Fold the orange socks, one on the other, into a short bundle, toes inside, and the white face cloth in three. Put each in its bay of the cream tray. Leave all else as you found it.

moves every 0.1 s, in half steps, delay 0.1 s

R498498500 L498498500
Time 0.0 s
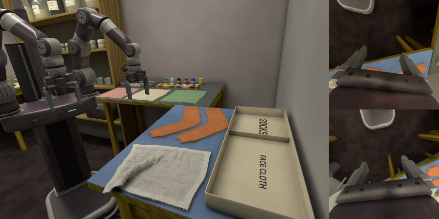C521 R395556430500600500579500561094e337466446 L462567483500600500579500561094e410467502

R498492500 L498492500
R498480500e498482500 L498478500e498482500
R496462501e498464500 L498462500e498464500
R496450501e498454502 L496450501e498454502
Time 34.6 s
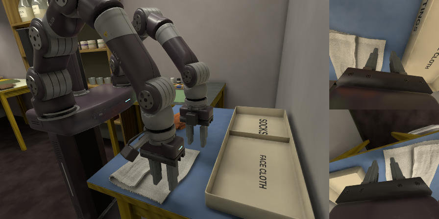C521 R494584341500600500415500552035e457473365 L520584383500600500585500448035e488485429

R500500502 L500500502
R498506502 L498506502
R497512504 L498512502
R495520503 L498520502
R495528503 L495528503
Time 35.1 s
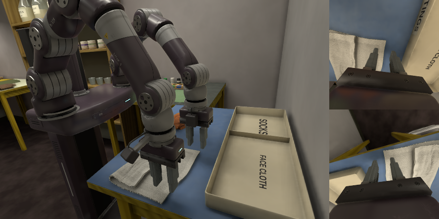C521 R494586341500600500415500552035e458475364 L520586383500600500585500448035e488486428

R496530501 L495532503
R496530501 L496530501
R496528501 L495528503
R498522502 L498524502
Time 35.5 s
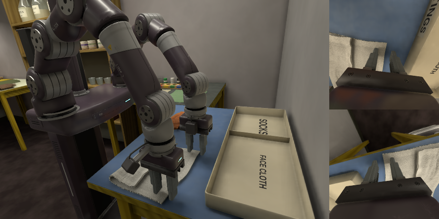C521 R493593341500600501415500552035e460479363 L519593383500600500585500448035e489490426

R497514504 L500516502
R497508504498500500493 L499508504500500500493
R497508504 L497506504
R495506505500500500493 L495506505500500500493
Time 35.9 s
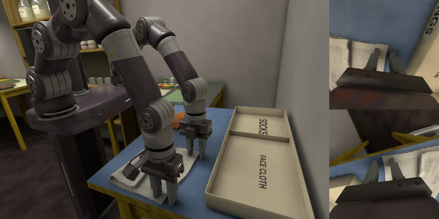C521 R493596341500600500415500552028e461480362 L519596383500600500585500448028e489492426

R493506505 L493506505
R493508505500500500493 L493506505500500500493
R491506507 L491504507
R491506507500500500494 L491506507500500500494
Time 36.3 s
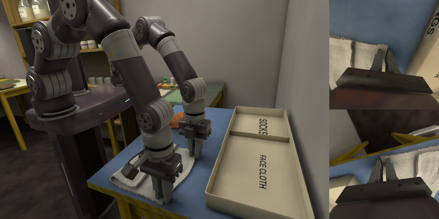C521 R492596342500600500415500552015e461480362 L518596384500600500585500448015e489491426

R489506508 L490506509
R489508508500500500495 L490506509502500500495
R489508508500500500495 L490506509
R489510508 L491506507
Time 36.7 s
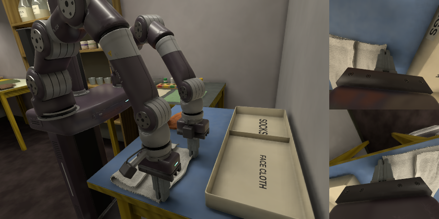C521 R491595342501600499415501552005e460479363 L517596385500600500585500448003e488490426

R491510507502500502500
hold
hold
R489500506 L493494507
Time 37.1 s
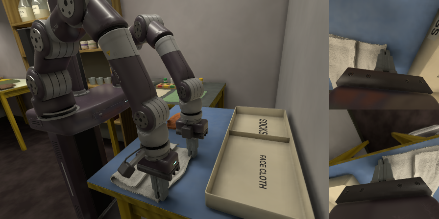C521 R491595343501600500415501552005e460479363 L516596385500600500585500448003e488490426

R482486511 L486482512
R473466518500500502490 L475460516
R464446522 L464442524
R452442531 L452440531
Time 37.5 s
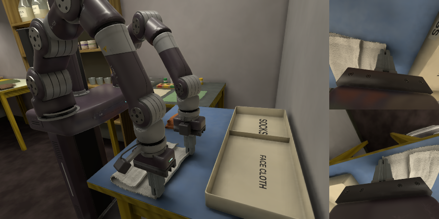C521 R487591345500600500415500552003e455472366 L513590387500600500585500448003e484482430

R444450535 L444450535
R439464537 L437464538
R437474538 L435474540
R434488542 L432488544
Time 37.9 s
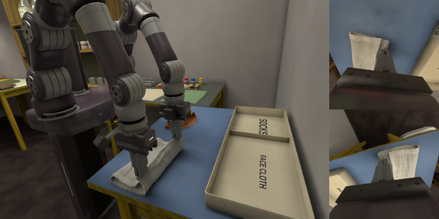C521 R475581352501600499415501552003e446462372 L501581395501600500585499448003e476471436

R432500542 L432500544
R435514540 L432516542
R439528539 L437528538
R448536532 L450536532
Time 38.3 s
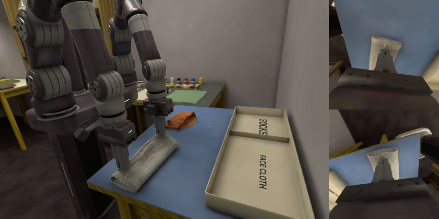C521 R461583361500600500415501552003e442460374 L486583403500600500585500448003e469467438

R460536524 L461538526
R475530516 L475532518
R486520510 L484520510
R493508505 L493508505
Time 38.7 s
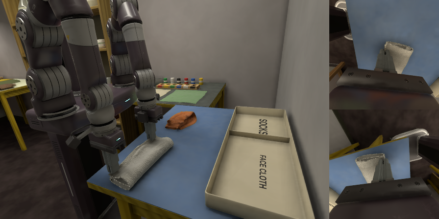C521 R454590365500600500415500552003e445464372 L479590408500600500585500448003e468470436

L497502504
hold
hold
R495498503500500500510 L497498504500500500510
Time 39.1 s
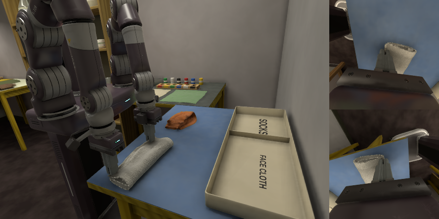C521 R453591365500600500415500552003e445465371 L479591408500600500585500448003e468470436

R493498505500500500524e489500506 L493496505500500500523e500500498
R489496508 L487496508
R482494511 L482496511
R480494513 L482494513
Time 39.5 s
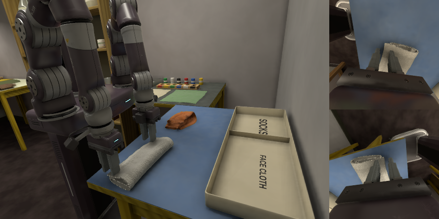C521 R451590367500600500415500552027e443464373 L476590409500600500585500448026e466469436

R482494513 L484492514
R489490508 L492484513
R498482502500504500500 L506474515500496500503
R505474497502522500500 L522468528500478498500
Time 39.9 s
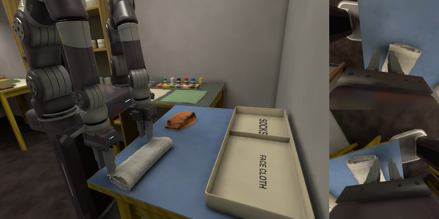C521 R449588368500600500415500553027e440462374 L475587412500600500586500449029e465466439

R507470493504542501505 L534466542501458494510
R510470487506558501500 L540470551501442492500
R513472484508568503505 L544476554503434492510
R517476481508574503500 L546482554503430492500
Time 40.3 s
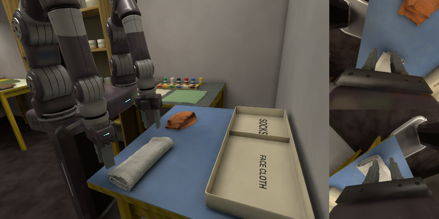C521 R451582365500600504443497582037e435458375 L484581422504600501599496485049e467461448

R520480479506574501505 L546486554503428492511
R520488477506572501500 L546490556504428490500
R520492475508572501504 L546494556504428490507
R520502475508572503500 L548498556504428490500
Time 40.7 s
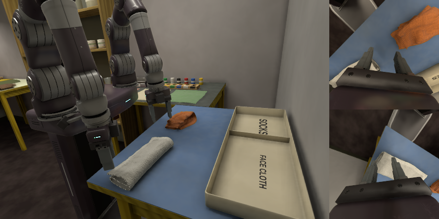C521 R455579360503600509494491599046e435458372 L494579433508600506592491537067e470460455

R518510477506572503500 L546504554504430490500
R513518484506566501500 L541512547503436492500
R508520491504556501500 L532518538503444492500
R503516496502538500500 L520520526503460494500
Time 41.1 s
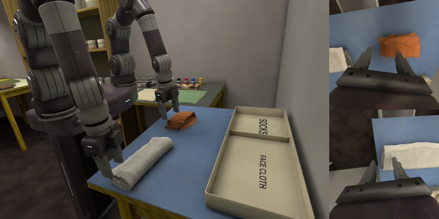C521 R459583356506599512542487590046e437461367 L503581443509599512565486575067e475462458

R498510500502524500500 L508516513501476496500
L501508504500490498500
L500502502500496498500
hold
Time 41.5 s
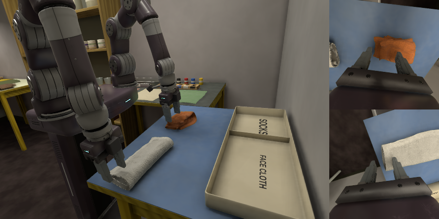C521 R458584356507599512551486585046e438462366 L504584444509599513555484582067e477464457

R500498502500500500500
hold
hold
L498508502500500500503
L498520502500500500504
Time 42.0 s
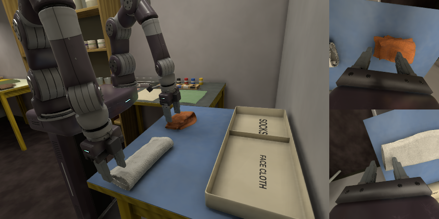C521 R459584356507599512552486585046e438462366 L504584444509599513555484582068e477465457

L500532502
L499540504
L499538504
L500532502
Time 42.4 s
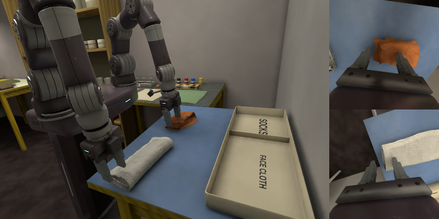C521 R459584356507599512552486585046e438462366 L504591444509599513555484582071e481471454

L500522502
L500512502500500500488
L501508506505500497500
L504506511509500493488
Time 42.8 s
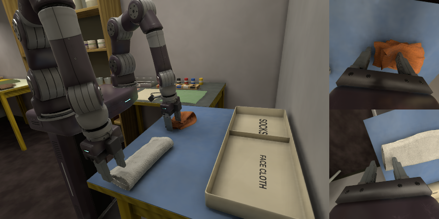C521 R458584356507599512551486585046e438462366 L504595444509599514555483582059e481473453

L506506515511500494500
L508504515513500494488
L509506518513498492500
L510506516513498492490
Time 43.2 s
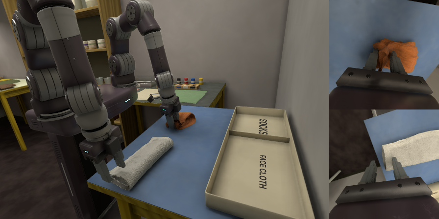C521 R458584356507599512551486585046e438462366 L506595446515596522554474580035e479475452

L509508518513500492490
L508506515511500492490
L509508518509500493490
L511508520507500497490
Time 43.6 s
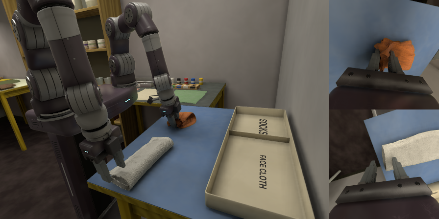C521 R458584356507599512551486585046e438462366 L507595448520593529552464578018e478477451

L507504517502500500491
L506504515502500500493
L502506512502500500494
L501506508500500500495
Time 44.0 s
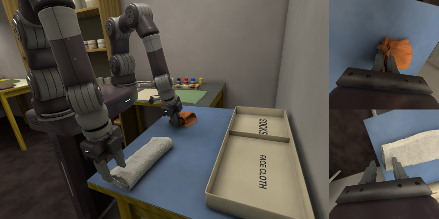C521 R458584356507599512551486585046e438462366 L509594450522592532551462577010e478477452

L499506506500500502495
L499506506500500502495
hold
hold
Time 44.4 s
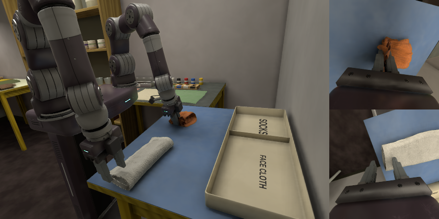C521 R458584356507599512551486585046e438462366 L509594451521593531551462577010e478477452

L499494506
L501480506
L511456508498500502500
L519434509
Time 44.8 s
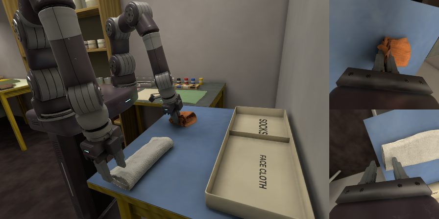C521 R459584356507599512551486585046e438462366 L510590451521593531552463577010e477473454

L525426508
L529426511500500502500
L533426511
L535430512
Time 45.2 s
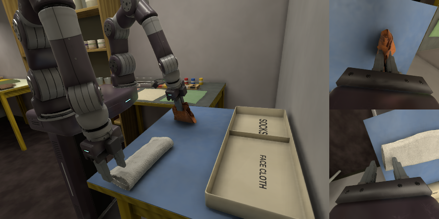C521 R459584356507599512551486585046e438462366 L516574453520594529552465578010e474463461

L535436510498500500500
L529446509
L521462507
L512476504
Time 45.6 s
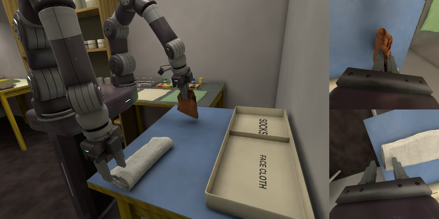C521 R459584356507599512551486585046e438462366 L523563455519594528552466578010e472458466

L506488503
hold
hold
hold
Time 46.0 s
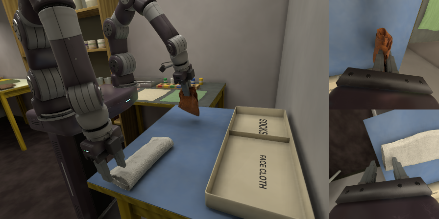C521 R459584356507599512551486585046e438462366 L524561455520594529552465578010e472458466

hold
hold
hold
hold
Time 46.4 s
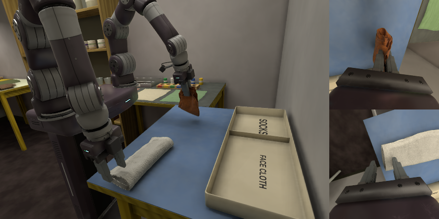C521 R459584356507599512551486585046e438462366 L523561455520594529552465578010e472458466

hold
hold
hold
hold
hold
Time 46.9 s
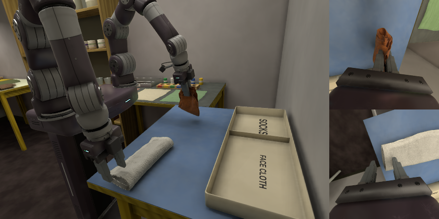C521 R459584356507599512551486585046e438462366 L523561455520594529552465578010e472458466

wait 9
L511496498498500500500
L529494495496500497500
L556492491495498493500
L581488485494498489500
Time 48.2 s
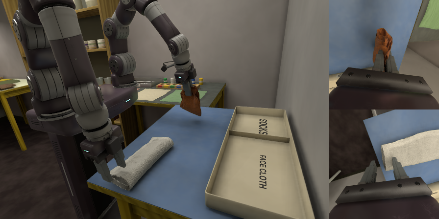C521 R459584356507599512551486585046e438462366 L528561454520594527551466579010e475459465

L594488483492498487500
L596490481492496487500
L596492483492496487500
L594494483492498487500
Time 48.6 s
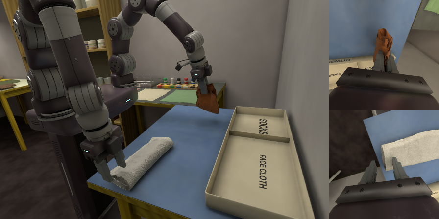C521 R459584356507599512551486585046e438462366 L550559449528594522546467583010e485463463

L594496483492498487500
L596498481492496485500
L596500481490496484500
L596502481490498486500
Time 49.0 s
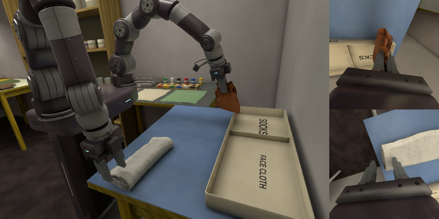C521 R459584356507599512551486585046e438462366 L571559445535592517541468586010e496471461

L594508483494498489500
L592516483495498491500
L583534485
L567552487497500495500
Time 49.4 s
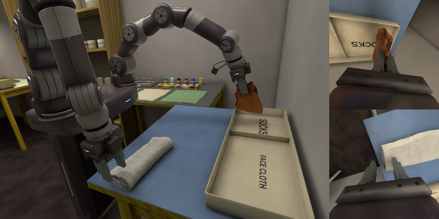C521 R459584356507599512551486585046e438462366 L588562441539591515538469587010e509484458

L538568490499500496500
L510576489
L489570478
L481558467
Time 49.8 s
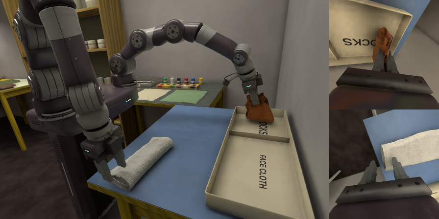C521 R459584356507599512551486585046e437462366 L595577439540590515538469587010e514496455

L481544465
L483538469
L486530475
L489522482
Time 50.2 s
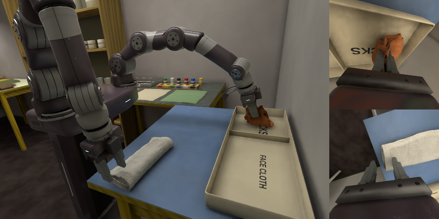C521 R459584356507599512552486585046e438462366 L592587432541590514538469587010e513502451

L493514491
L494510497
L496504499
hold
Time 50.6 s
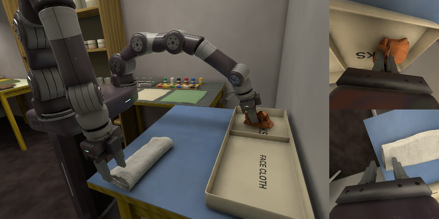C521 R459584356507599512551486585046e438462366 L591590429541590514538469587010e513503450

hold
L496498497
L495496493500498500526
L492494487
L489494480
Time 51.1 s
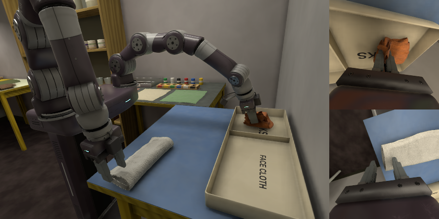C521 R459584356507599512551486585046e438462366 L590590428541590515537469587031e513503448

L487492478
L487488480
L490472486
L493454495
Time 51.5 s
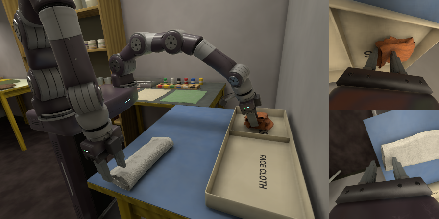C521 R459584356507599512551486585046e438462366 L587588424541590515537469587036e511502446

L480434497
L460424496
L433436491
L413458486
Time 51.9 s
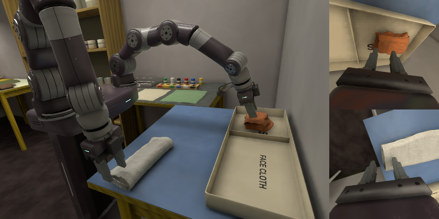C521 R459584356507599512552486585046e438462366 L579573422541590514537469587036e504488447

L401476484
L399488484500500502500
L399496486497502508500
L397500485493502515503
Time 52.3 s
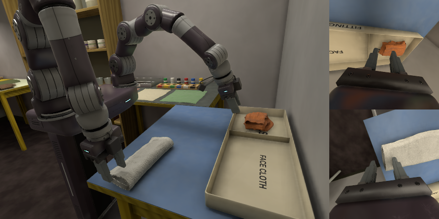C521 R458584356507599512552486585046e438462366 L559569418540591513538470587036e492477447

L397502483491504519500
L397504483491504521500
L399506484490504523500
L397510483490504523504
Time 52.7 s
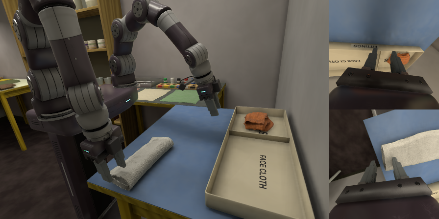C521 R459584356507599512551486585046e438462366 L540570415530595507543480588039e483470449

L399512484491504521500
L399512486491504521500
L397514485488504522500
L399518484488504522500
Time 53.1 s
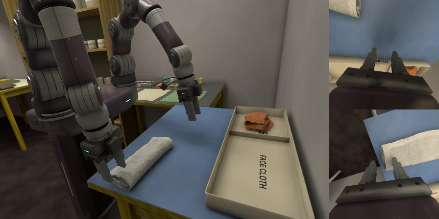C521 R459584356507599512551486585046e438462366 L518572412516599499548493587043e476466450

L401522484490504523500
L405526485491504521503
L415532486491504519500
L431534491491504517500
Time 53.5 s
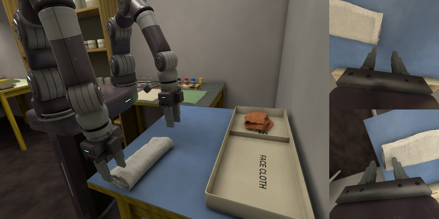C521 R459584356507599512552486585046e438462366 L498578408501600492551506586046e472466448

L454530495494502513500
L478524498495502507500
L492514501
L498504502498500502500
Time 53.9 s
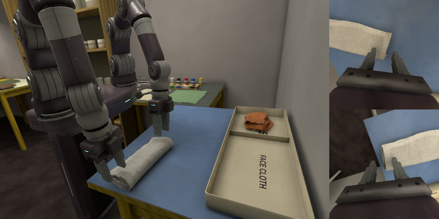C521 R459584356507599512551486585046e438462366 L490584407494599489552513584046e473469446

hold
hold
R499506504 L498506502
R503514505500500500497 L498514500
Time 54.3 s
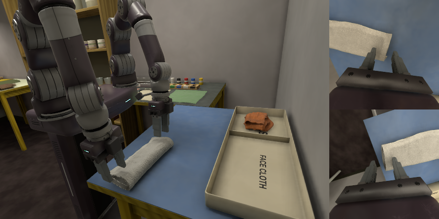C521 R459584356507599512551486585046e438462365 L490584407493599488552514584046e473470446

R505522505 L498522500
R507526505 L500528500
R507530507 L500530498500500500500
R507530507 L498530500
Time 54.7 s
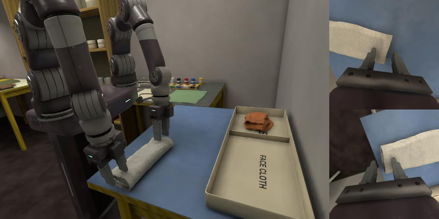C521 R460590356507599512552486585043e442467363 L490590406493599488552514584046e475474443

R503526505 L498528502
R501522504 L500522502
R501516504 L500516502
R502510502500500500492 L498510500500500500490
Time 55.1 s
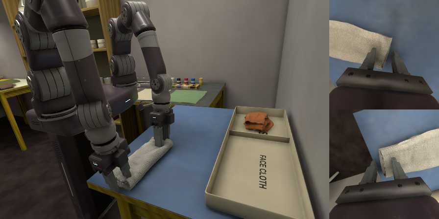C521 R461595357507599512551486585042e444471362 L490595406493599488552514584046e476477441

R501510504502500498500 L498508498498500502500
R503508507507500497488 L495508495493500505483
R505508507507500495500 L495506495491500505500
R505508507507500495490 L497506495493500505490
